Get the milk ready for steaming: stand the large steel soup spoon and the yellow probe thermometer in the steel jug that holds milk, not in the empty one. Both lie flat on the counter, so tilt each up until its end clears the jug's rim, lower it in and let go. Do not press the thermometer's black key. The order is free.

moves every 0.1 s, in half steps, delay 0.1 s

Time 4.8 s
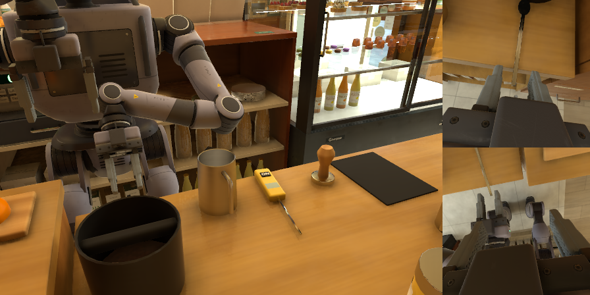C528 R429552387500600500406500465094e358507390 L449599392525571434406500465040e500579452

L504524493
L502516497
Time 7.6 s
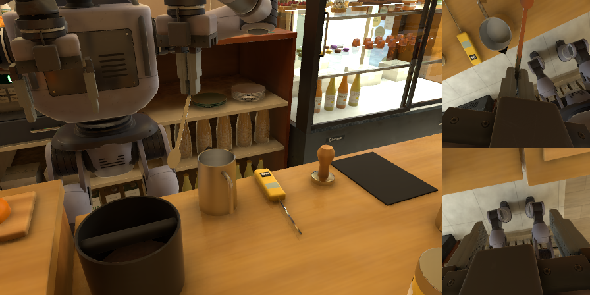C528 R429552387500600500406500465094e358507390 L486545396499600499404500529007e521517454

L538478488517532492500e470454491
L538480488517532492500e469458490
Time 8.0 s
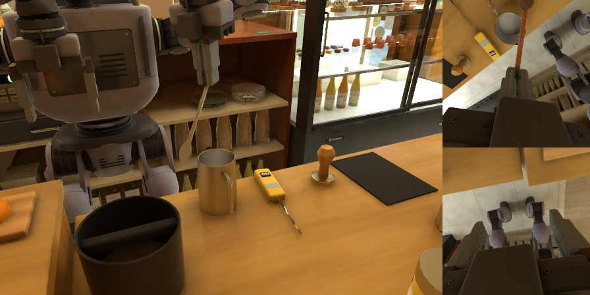C528 R429552387500600500406500465094e358507390 L495540394506599511414500551007e515507452

L539488498512534488500e474466496
L541490502512534488500e478470501
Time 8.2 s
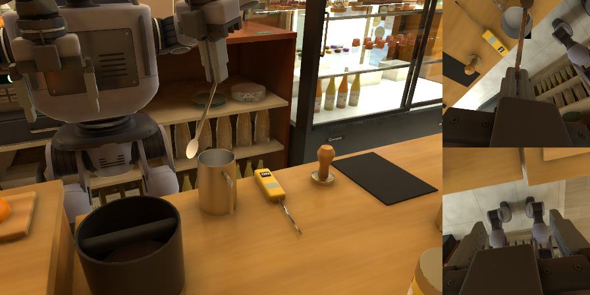C528 R429552387500600500406500465094e358507390 L499539393512598515422500562007e512503452

L544494508512532488500e489474507
L544496513510530487500e499480513
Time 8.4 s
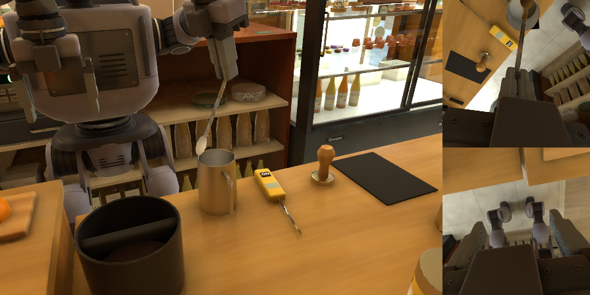C528 R429552387500600500406500465094e358507390 L504538393518597518430500571007e510500452

L539498517509524489500e504484516
L528500515506516494500e507488516
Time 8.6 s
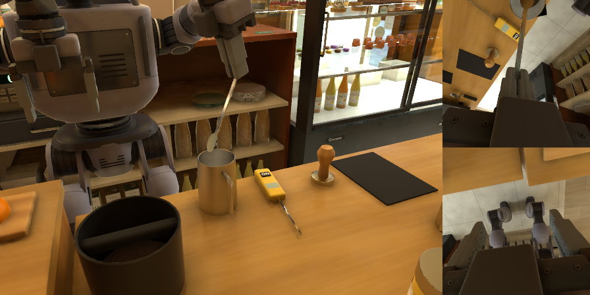C528 R429552387500600500406500465094e358507390 L508537395525595519438500579007e509498453

L516500508502506497500
L505500503501502498500
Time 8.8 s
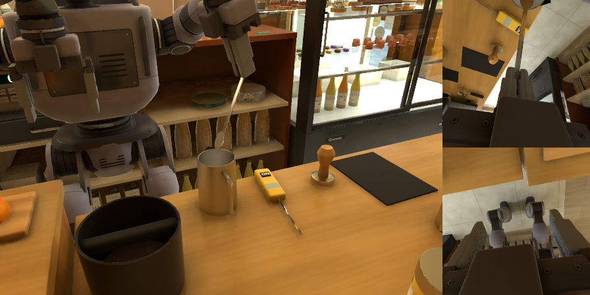C528 R429552387500600500406500465094e358507390 L511537397527594520442500581007e510496455

hold
hold
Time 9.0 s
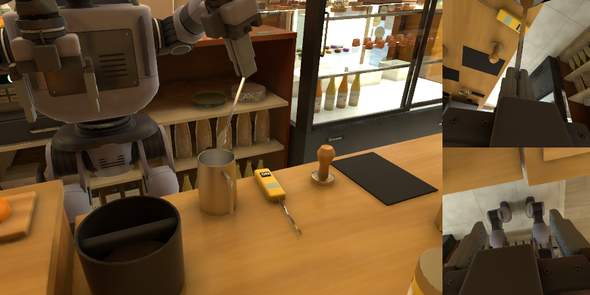C528 R429552387500600500406500465094e358507390 L511537397528594520442500582007e510496455

L497520498
L492544493
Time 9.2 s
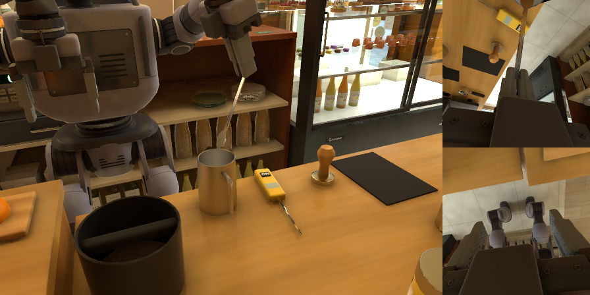C528 R429552387500600500406500465094e358507390 L511538397528594520442500582007e510496455

L491564492499500502500
L487574490e510524492
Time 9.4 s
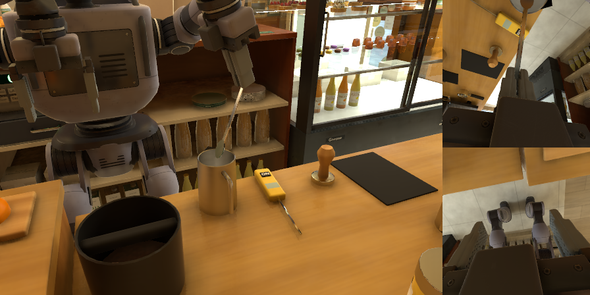C528 R429552387500600500406500465094e358507390 L510544396528594520442500582007e511498455

L485578491e506524487
L485576491e503528483
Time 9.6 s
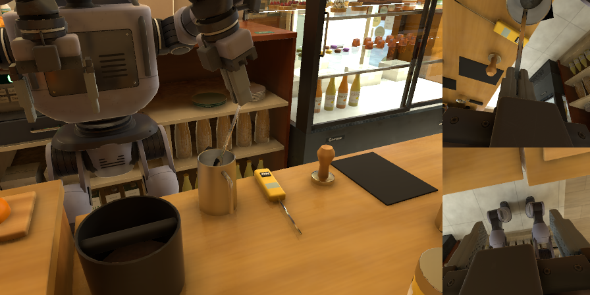C528 R429552387500600500406500465094e358507390 L509552395527594519442500582007e512501454

L488568493e502526485
L491556492
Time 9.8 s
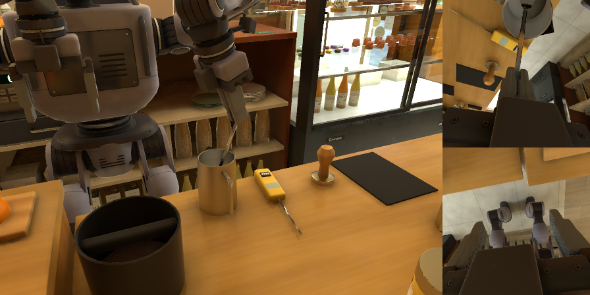C528 R429552387500600500406500465094e358507390 L507560394527594520442500582007e513504452

L494536494
L495520497500500500519
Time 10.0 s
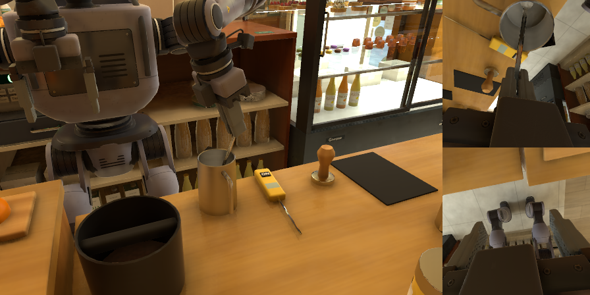C528 R429552387500600500406500465094e358507390 L506566393527594520442500582007e513506451

L497510501
hold
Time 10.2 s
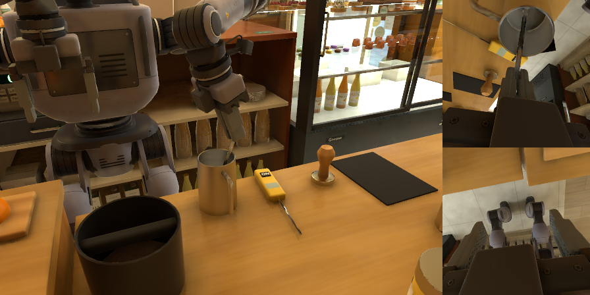C528 R429552387500600500406500465094e358507390 L506567393528594520442500582007e513508450

hold
hold
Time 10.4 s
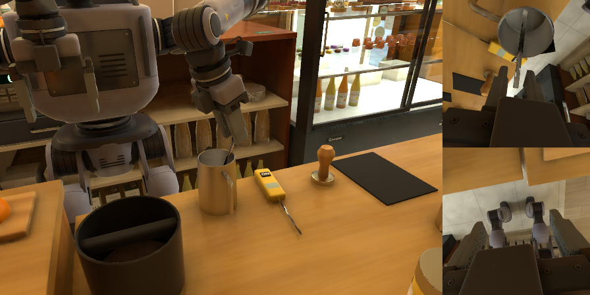C528 R429552387500600500406500465094e358507390 L506568393528594520442500582026e513508450

hold
hold
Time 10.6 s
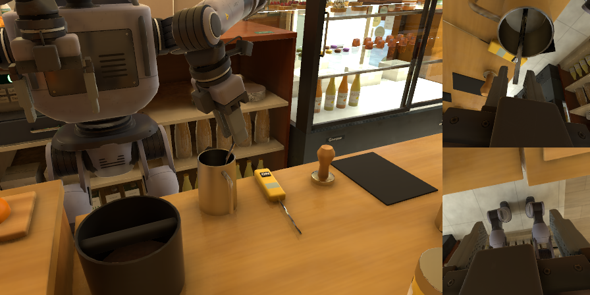C528 R429552387500600500406500465094e358507390 L506568393527594520442500582026e513508450

L501486498495494501500
L503476499490488505500
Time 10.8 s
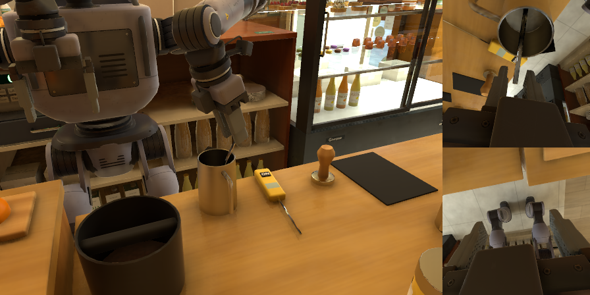C528 R429552387500600500406500465094e358507390 L506567393527594519442500581026e513508450

L506482506484482507500
L511494509479476508505
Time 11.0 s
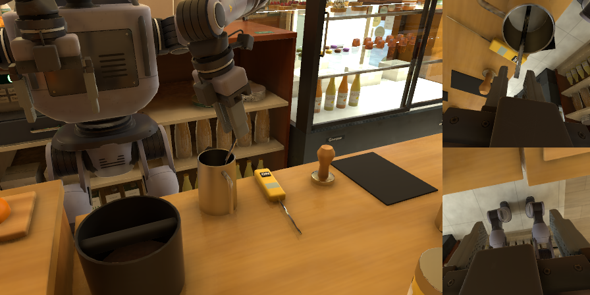C528 R429552387500600500406500465094e358507390 L506564393524596516437503578026e514507452

L514504508478474510500
L515510509478474510509
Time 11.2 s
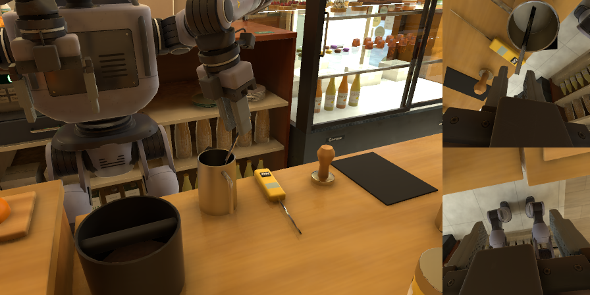C528 R429552387500600500406500465094e358507390 L508564394520598510430507571026e518506456

L515516509478474510500
L517520510478472510506e534504544
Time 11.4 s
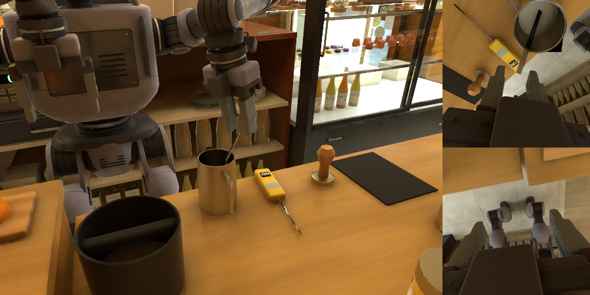C528 R429552387500600500406500465094e358507390 L509565395516599503423510563035e522507460

L517522510479472508500
L517522510479474508504
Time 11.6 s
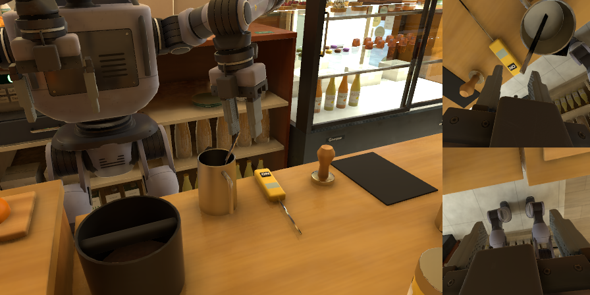C528 R429552387500600500406500465094e358507390 L511568396512599497416512553040e526508465

L519526511478474510500
L520528510476474509505
